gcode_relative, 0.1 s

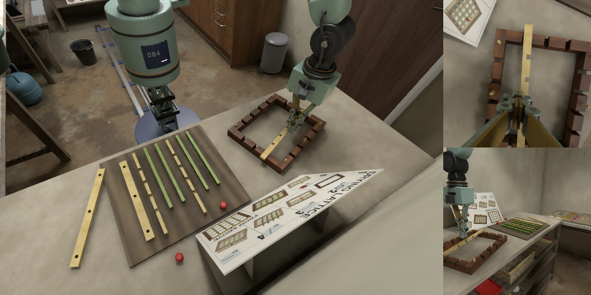R 785 296 75, -1 0 -100, -96 -29 1, 0. Camera 1128 -228 680, -51 32 -80, 49 87 3

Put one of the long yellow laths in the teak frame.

G91 G1 X-5.6 Y1.1 Z7.6 A0.0 B0.0 C1.2 S0.0
